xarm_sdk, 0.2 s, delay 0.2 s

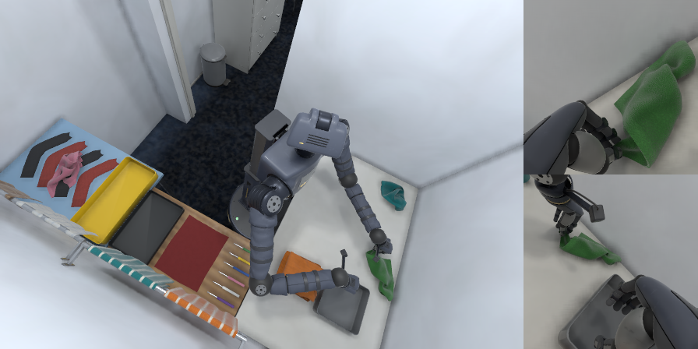R 564 -148 928, 0 0 -100, 88 47 0, 45, tips 15 17 124, 21 77 126, 4 77 125, -13 78 121, -27 80 109. L 656 130 828, 3 1 -100, -90 -43 -3, 0, tips 16 -36 124, 22 -52 126, 4 -49 126, -13 -47 122, -28 -49 110. Base. Camera 149 -477 2085, -18 35 -92, 73 68 12
right.set_servo_cartesian([564.1, -147.5, 928.1, 180.0, 0.0, 118.2])
right.set_gripper_position(401)
right.move_thumb(15.4, 16.7, 124.0)
right.move_index(20.9, 76.9, 125.6)
right.move_middle(4.4, 77.0, 124.9)
right.move_ring(-12.7, 78.2, 121.1)
right.move_little(-27.4, 79.7, 109.3)
left.set_servo_cartesian([656.0, 130.2, 828.4, -178.0, 0.0, -64.6])
left.set_gripper_position(0)
left.move_thumb(15.7, -36.2, 124.5)
left.move_index(21.5, -51.5, 125.6)
left.move_middle(4.0, -49.2, 126.3)
left.move_ring(-12.8, -46.8, 122.1)
left.move_little(-28.0, -49.1, 109.6)
base.move(0.0, 0.0, 0.0)

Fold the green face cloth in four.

right.set_servo_cartesian([564.2, -147.5, 928.0, 180.0, 0.0, 118.2])
right.set_gripper_position(398)
right.move_thumb(15.4, 17.3, 124.0)
right.move_index(20.9, 77.0, 125.6)
right.move_middle(4.4, 76.4, 124.9)
right.move_little(-28.2, 79.9, 109.2)
left.set_servo_cartesian([648.7, 133.8, 843.7, -178.7, 0.1, -65.7])
left.move_thumb(22.1, -82.4, 96.2)
left.move_index(18.9, -26.7, 111.6)
left.move_middle(5.1, -34.3, 117.1)
left.move_ring(-12.8, -47.2, 122.0)
left.move_little(-27.7, -49.5, 109.6)
